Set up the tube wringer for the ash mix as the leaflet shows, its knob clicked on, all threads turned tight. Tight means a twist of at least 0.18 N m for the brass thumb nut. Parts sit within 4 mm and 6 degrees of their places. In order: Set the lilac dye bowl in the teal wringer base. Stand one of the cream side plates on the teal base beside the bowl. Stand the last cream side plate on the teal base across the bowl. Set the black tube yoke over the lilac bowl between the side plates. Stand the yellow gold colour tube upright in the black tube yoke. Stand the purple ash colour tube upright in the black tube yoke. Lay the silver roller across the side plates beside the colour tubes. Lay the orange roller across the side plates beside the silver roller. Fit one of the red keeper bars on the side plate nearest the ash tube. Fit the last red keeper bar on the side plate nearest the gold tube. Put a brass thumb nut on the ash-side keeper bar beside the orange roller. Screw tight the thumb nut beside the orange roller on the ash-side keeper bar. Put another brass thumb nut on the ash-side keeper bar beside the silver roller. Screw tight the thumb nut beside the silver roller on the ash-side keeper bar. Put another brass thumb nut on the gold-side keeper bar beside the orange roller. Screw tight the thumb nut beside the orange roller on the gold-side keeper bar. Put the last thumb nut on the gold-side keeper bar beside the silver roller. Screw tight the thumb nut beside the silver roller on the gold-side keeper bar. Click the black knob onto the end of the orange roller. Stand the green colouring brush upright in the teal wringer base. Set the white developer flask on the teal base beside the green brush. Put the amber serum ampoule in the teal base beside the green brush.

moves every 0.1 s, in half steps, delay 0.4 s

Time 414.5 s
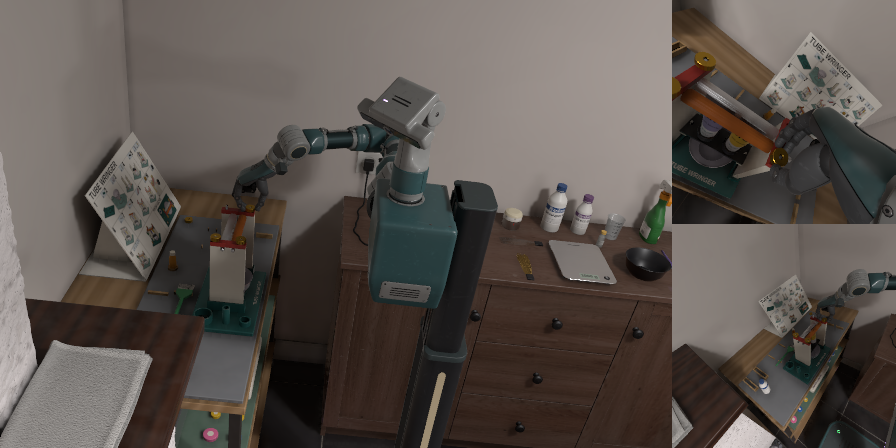C531 R466731646500600500400500505022t515529624i524567625m507566625r490541566l479539559e564689683

R503498496501528502500t503523491i498488496m500488495r500500497l501500498
R503498496500532500500t505526490i498487496m500486494r500500497l500500498
R501498497502532499500t506529488i497486495m500484493r500500497l500500498
R501498497502526499500t507532486i497484494m499482492l500500498
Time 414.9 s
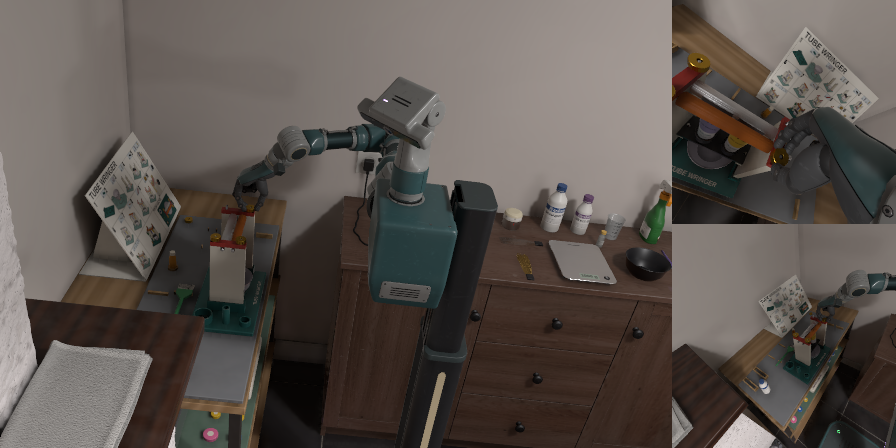C531 R466731646500600500401500512017t514531624i524563625m506564625r490540563l479539556e563689683

R503498496500518500500t508533485r500501497l500501498
R504498498500514500500t509533485
R504498498500512500500t510533485l500501499
R503498496500510500500
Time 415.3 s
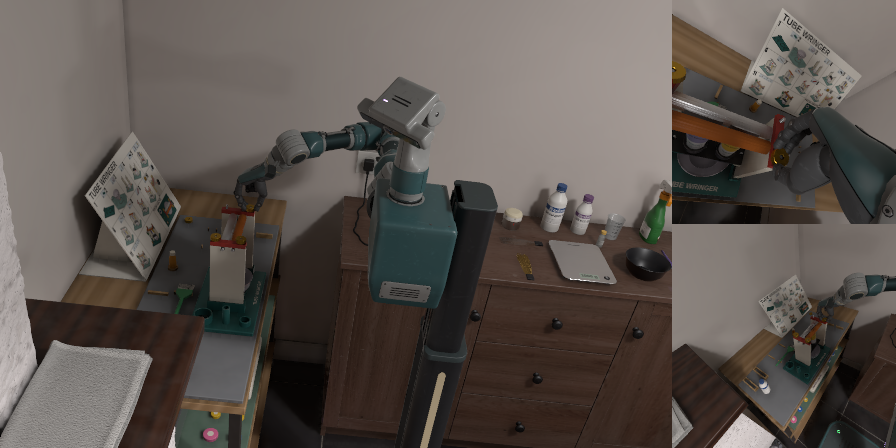C531 R466731646500600500406500533017t512531623i524562625m507564625r490540559l479540553e559687684

R503498496500510500500r500501499l500501499
R501498497502512499500
R501498497502512499500
R501498497500500500500
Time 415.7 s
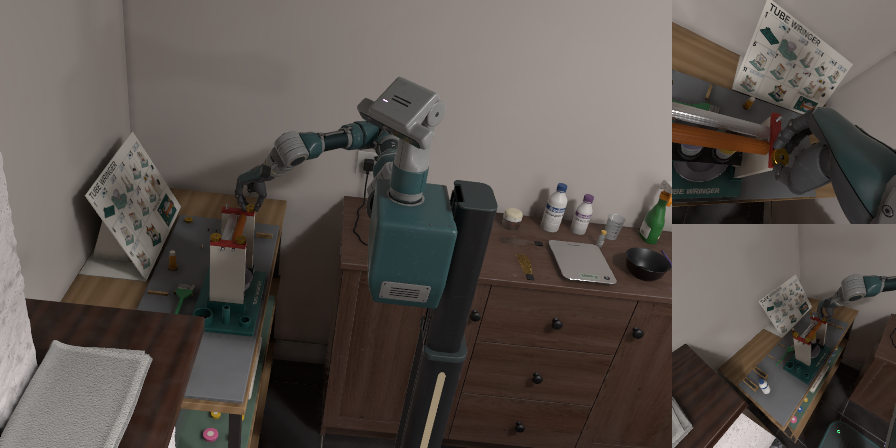C531 R466731646500600500409500542016t512532623i525562625m506564625r490541557l478541552e557685684

Rt511533485r499501500
hold
hold
hold
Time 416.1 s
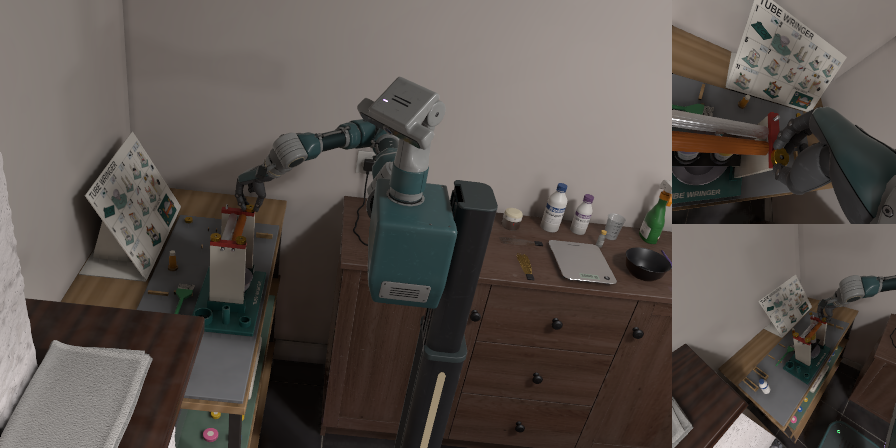C531 R466732646500600500412500548016t512532623i525562625m506564625r490542556l478541551e554684684

Rt510532486m499483492
Rt505516495i498493498m500492497
Rt499500500i500501500m501500500
Rt500499500m500501500
Rt500499500i500501500m500501500
Rt501499500i500502500m499502500
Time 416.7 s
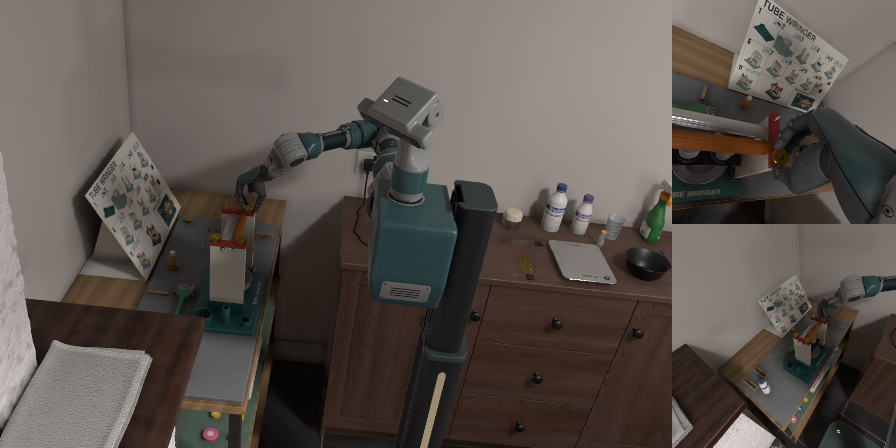C531 R466731646500600500411500546016t513531624i525562625m506564625r490543556l478541551e555684684

Rt501498500i500503500m500503500
Rt502493500i500507500m500506500r500499504l500499501
Rt502494500i499505500m500504500l501498505
Rt502496500r501497504l500499504
Ri499501500r500499505l500499503
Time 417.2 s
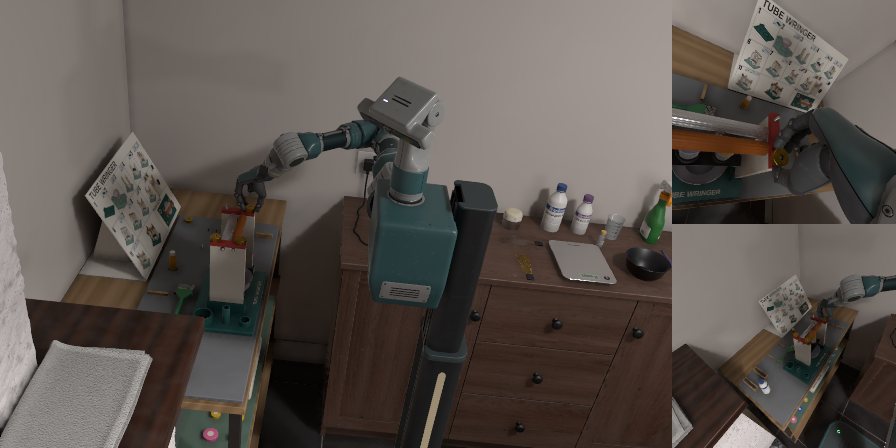C531 R466731646500600500411500546022t512529624i525564625m506567626r490543556l478541551e555684684

R504492498r500499505l500500502
R504480498r500501503
R504468498r500500502l501500502
R501460497
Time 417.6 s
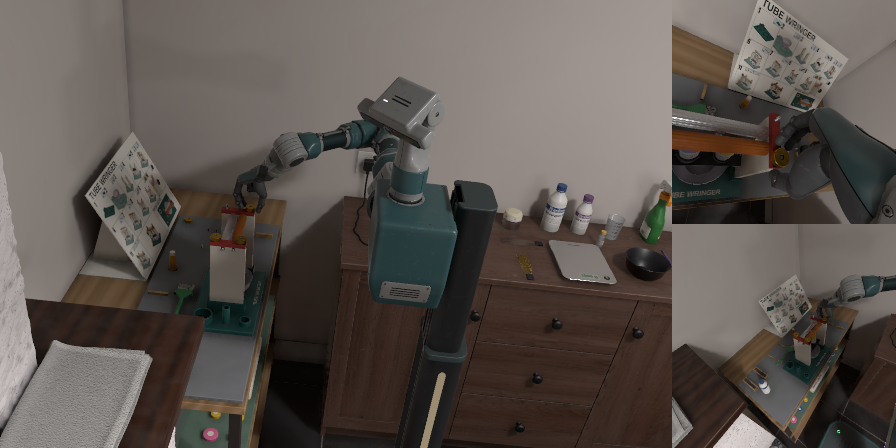C531 R466731646500600500411500546033t514523624i524570625m506571626r490541560l478540555e555684684

R501468497l500500502
R501484497l500500502
hold
hold
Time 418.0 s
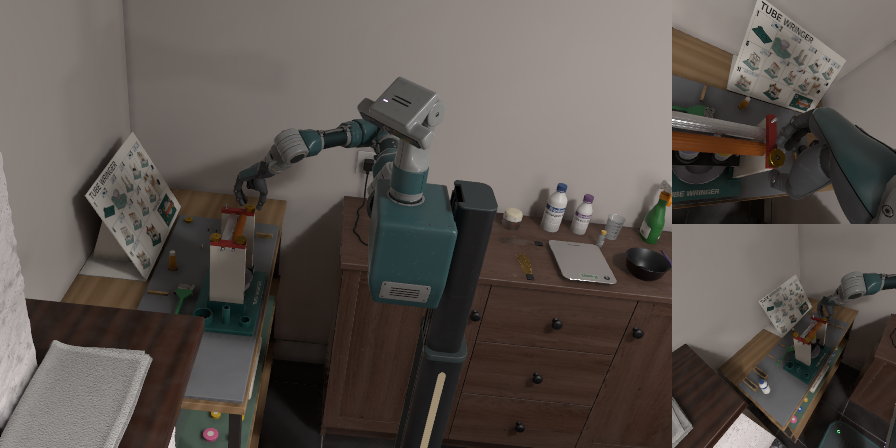C531 R466728646500600500411500546033t515522624i524571625m506571626r490541565l478540557e555684684

hold
R502498499
hold
hold
hold
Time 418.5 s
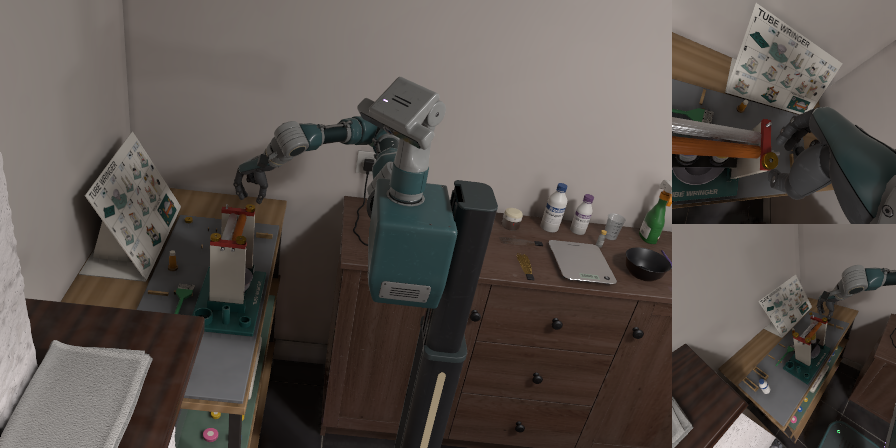C531 R466724646500600500411500546033t515522624i524571625m506571626r490540566l478539559e555684684

B500497500
B500490500
B500479500
B500468500
B500461500
B501458500
B501459500
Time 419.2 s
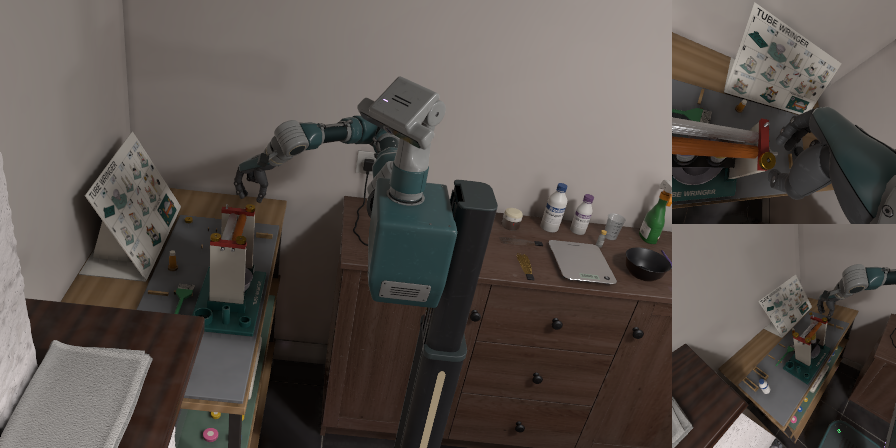C531 R466724648500600500411500546033t515522624i524571625m506571626r490540566l478539559e555684685

B501463500
B500470500
B500480499
B500491499
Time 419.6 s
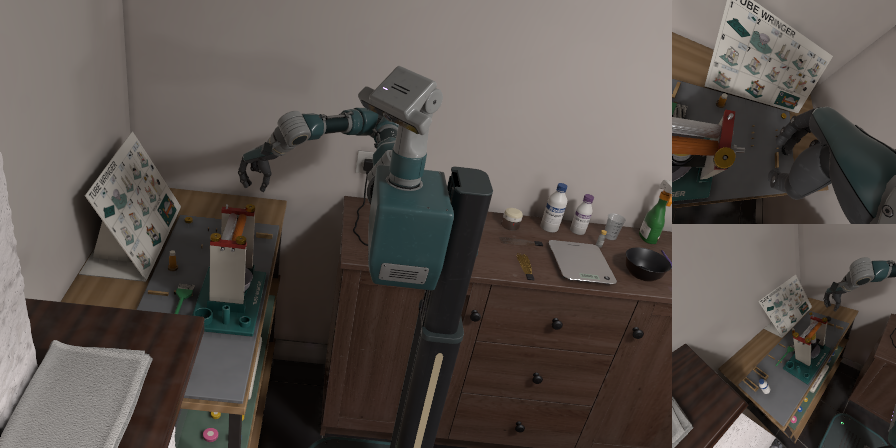C531 R467724665500600500411500546033t515522624i524571625m506571626r490540566l478539559e556684700

hold
hold
hold
hold
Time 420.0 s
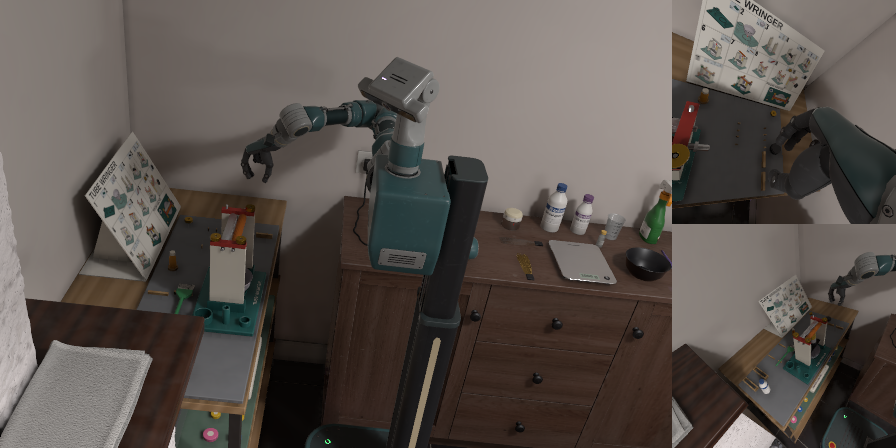C531 R467724677500600500411500546033t515522624i524571625m506571626r490540566l478539559e556684714

hold
hold
hold
hold
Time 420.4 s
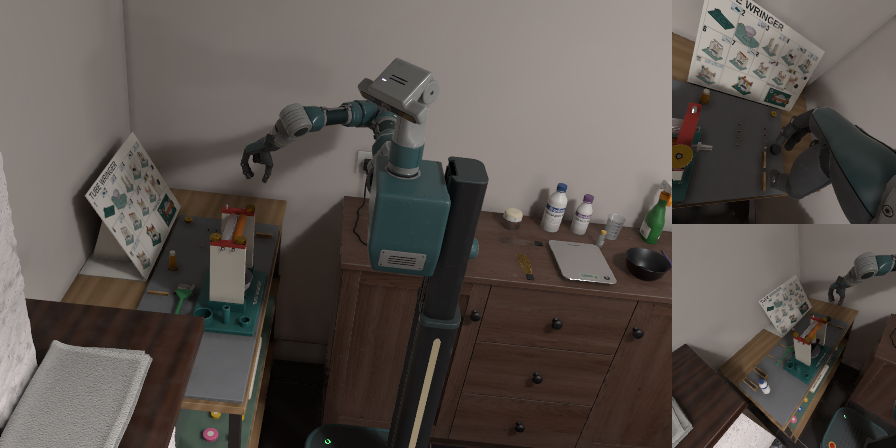C531 R467724675500600500411500546033t515522624i524571625m506571626r490540566l478539559e556684714

R485516510500496500500i500501500
R465534524500492500500
R443554538500488500500
R431566546501486502500
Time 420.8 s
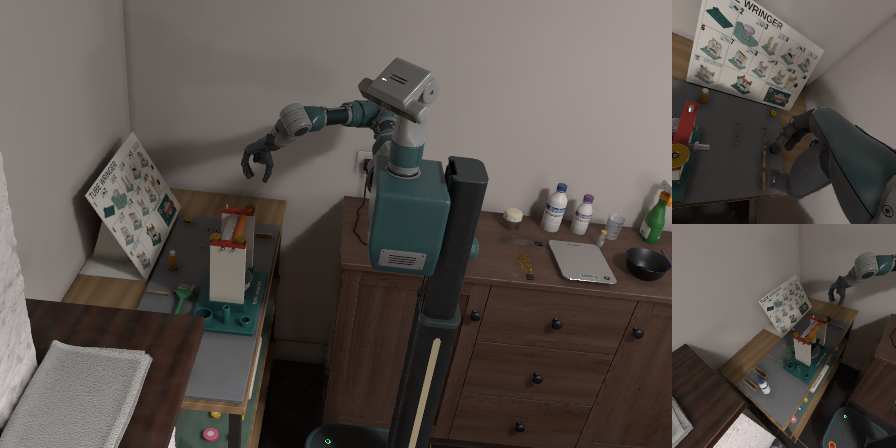C531 R467724676500600500411500546033t515522624i524571625m506571626r490540566l478539559e556684714

R421574553501484502500t500499500
R418578555499484503500
R416580556499484503500
R416580556502484504500
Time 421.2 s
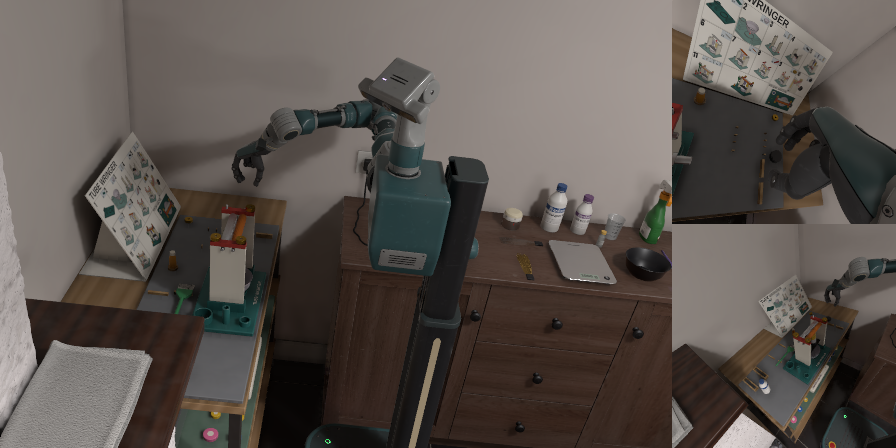C531 R458732682501600500409501540034t515522624i524571625m506571626r490540566l478539559e554683714

R416578556502486504500e417494482
R417578558501486502500e409496474
R419574557499484503500
R421570553500484504500
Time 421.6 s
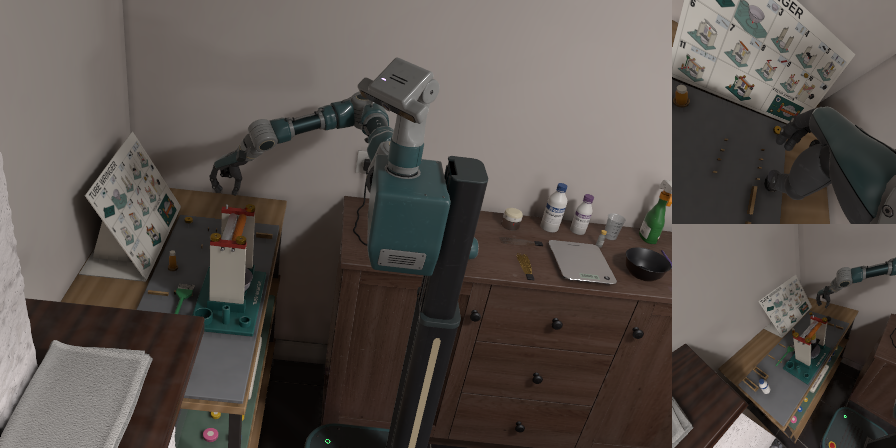C531 R441749694500600499405500530035t515522624i524572625m506571626r490540566l478539559e543682713

R431560546500486504500
R442552536502488504500
R457540526501490502500
R471528517501494502500
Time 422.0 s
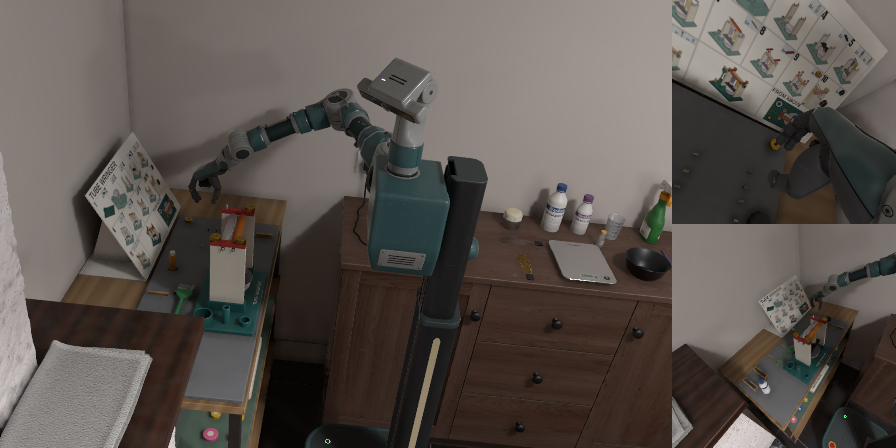C531 R423765706500600499402500519035t515522624i524572625m506572626r490540566l478539559e525681708

R486514507
hold
hold
R503496496
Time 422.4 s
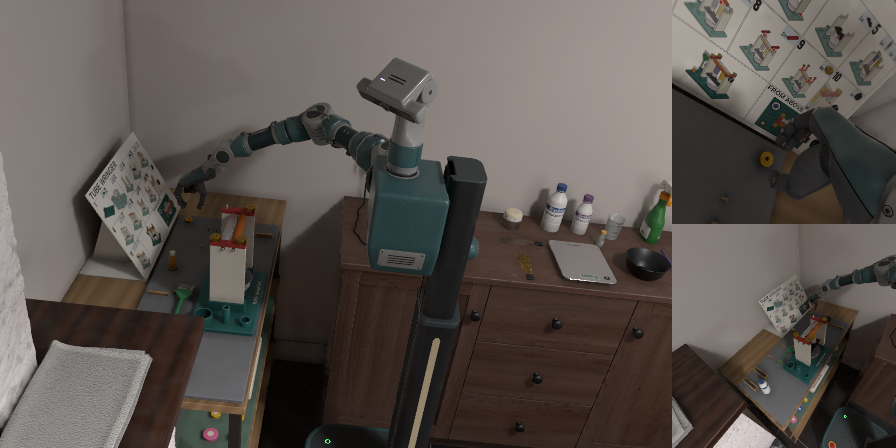C531 R412776714499600499401499511035t515522624i524572625m506572626r490540566l478539559e511691701

R503500496
R502512495500498500500
R504526494
R504536494
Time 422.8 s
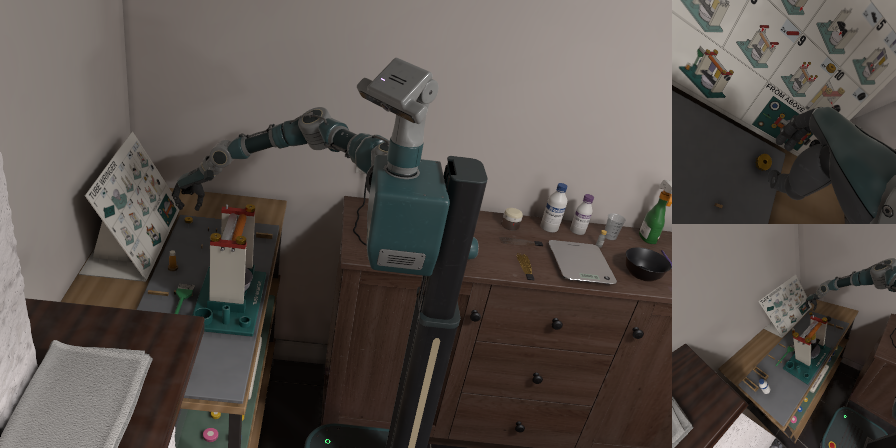C531 R410777715498600499401498511035t515522624i524572625m506571626r490540566l478539559e509694699

R504538496
R504534496
R504526496
R503512496
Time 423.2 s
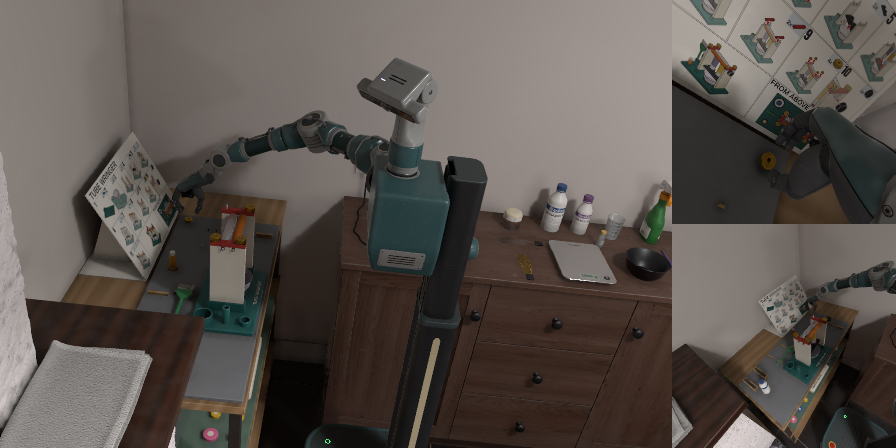C531 R410781715498600499400498510035t515522624i524572625m506571626r490540566l478539559e508696698

hold
hold
hold
hold
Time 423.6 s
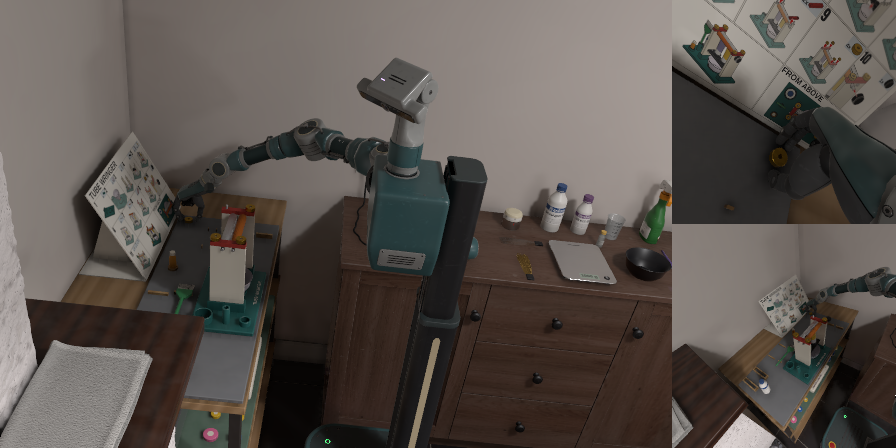C531 R410788715498600499400498510035t515522624i524572625m506571626r490540566l478539559e507702696

hold
R504494496
R504494494
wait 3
Rt500504500i500496500m500494499
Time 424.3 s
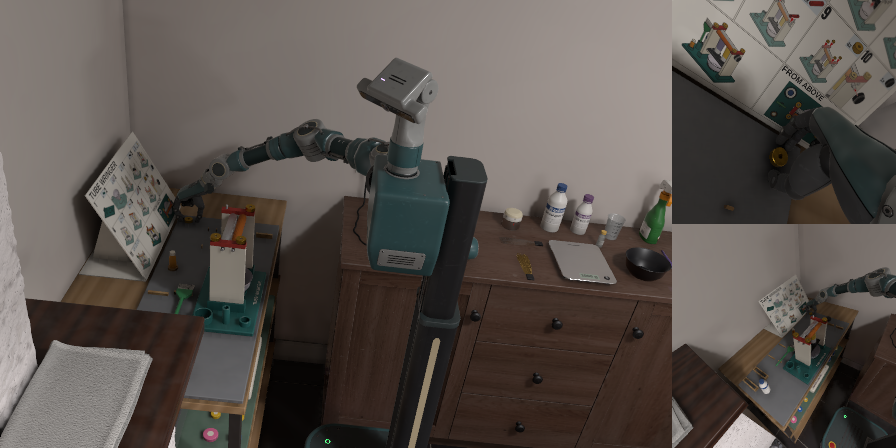C531 R410788715498600499400498510035t515522624i524572625m506571626r490540566l478539559e506702696

hold
Rt500504500i500496500m500495500
Rt500503500i500496500m500496500
Rt500503500i500496500m500496500
Rt500503500i500496500m500495500
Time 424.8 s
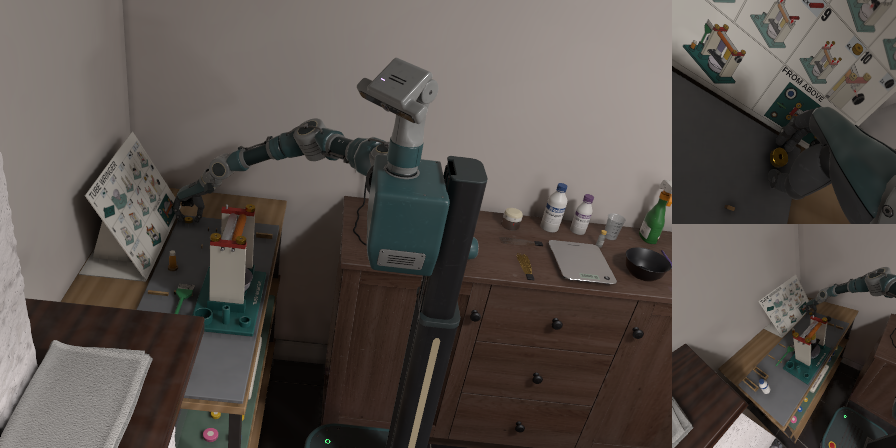C531 R410788715498600499400498510030t515523624i524569625m506568625r490540566l478539559e506702696

Rt500503500i500496500m500498500
Rt500499500i500496500m500501500
Ri500498500
Rt500505499m500496499
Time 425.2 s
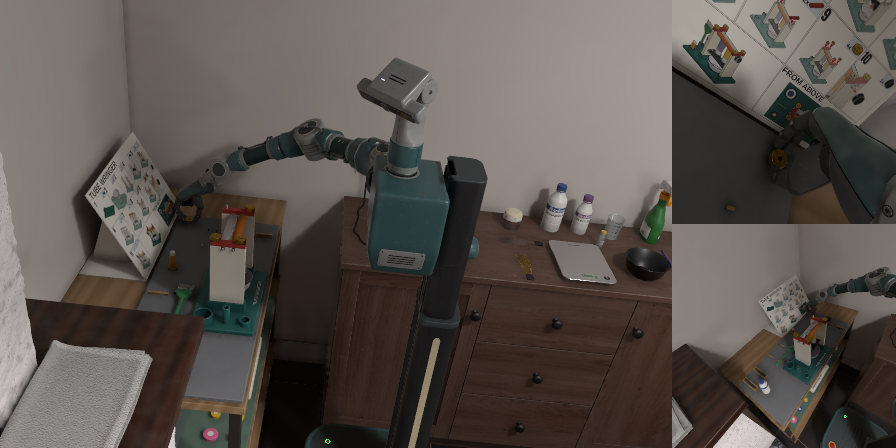C531 R410788715498600499400498510022t515527624i524564625m506564625r490540566l478539559e506702696

Rt501511498i499498499m500494498r500500497l501500498
Rt501507499i499499499m500496499
R504490498t501507499i499498499r500500497l501500497
R504478498t501508498i500496499m500496498r500500497
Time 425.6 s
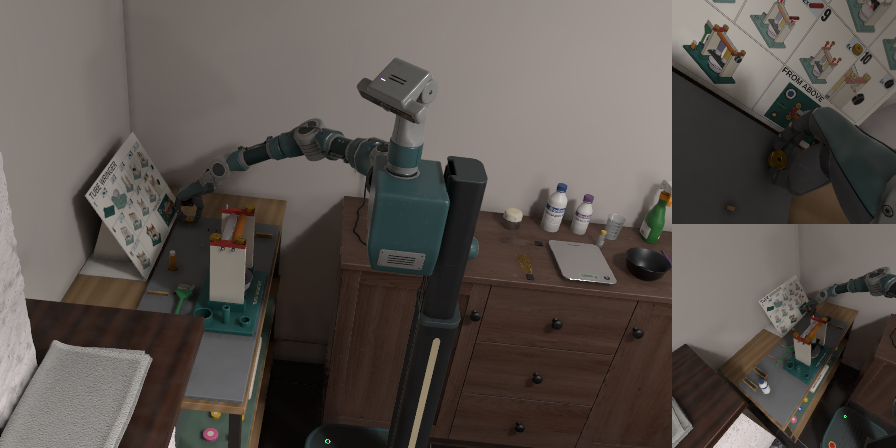C531 R410788715498600499400498510022t515526624i524562626m506564625r490540566l478539559e506702696

R504466498m500495498l500500498
R504460496t500510498i500495499m500494498r500500497l500500498e505476509
R504468496l500500498e500478504
R503482496r500501497l500501498e496492500
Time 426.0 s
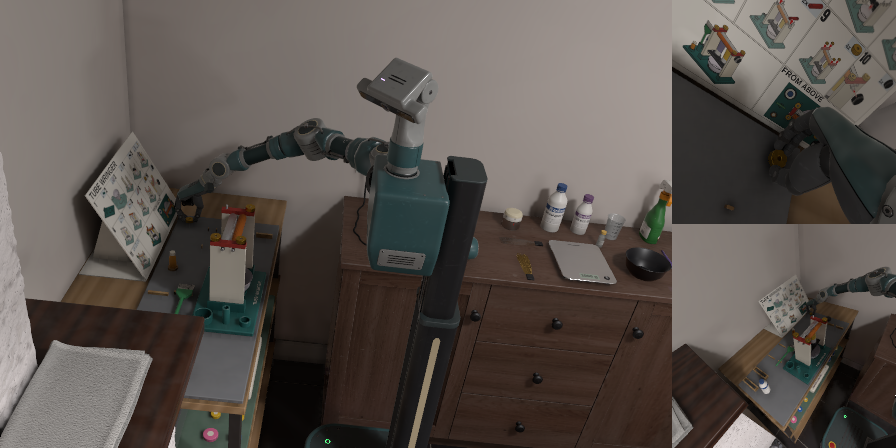C531 R410787715498600499400498510019t515528624i523563625m506562625r490540562l479539557e507701696

Rt501511497i499496499l500501498
Rr500501498l500501498
Rr500501498l500501498
R506486490500502500500i499495498
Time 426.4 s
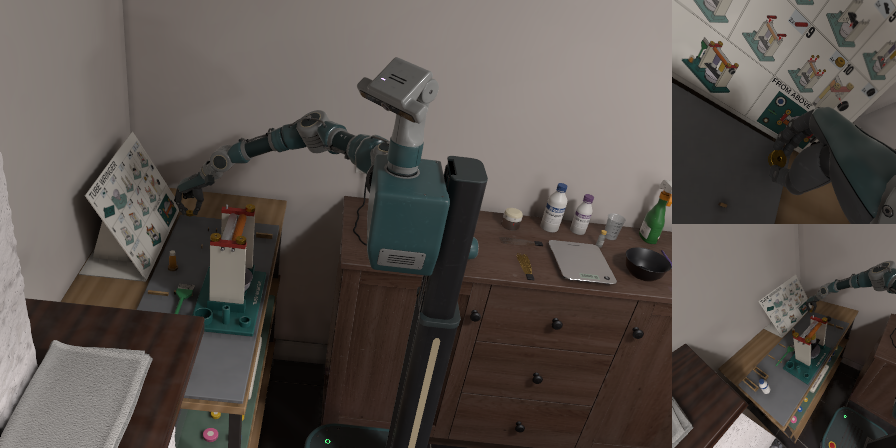C531 R411781715498600499400498510018t515528624i524561625m507562625r490540559l479540554e508696698

R512468476500504500500t501510498i499495499m499494498r499501499l500501499
R522448460499508503500t500505499i499497499m500497499r499502499
R529434447499510503500t499493503i501503502m500501502r500499510l501497509e539446528
R523450461t499496502i501500501m500499502l501497509
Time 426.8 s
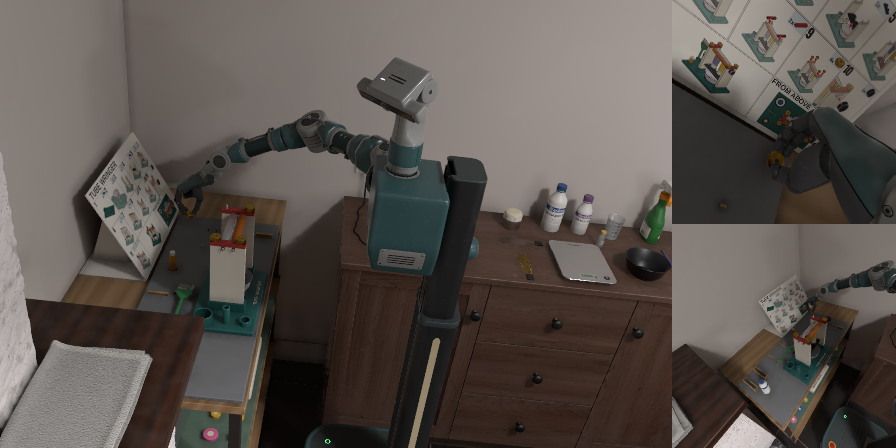C531 R411780715498600499401498510009t516535623i524559625m506558624r490541557l478541551e508696698

Rt499498502i501499501m500498502
R502500495t500503500i500496500m500496500
Rt500504500i500496500m500496500
Rt500504500i500495500
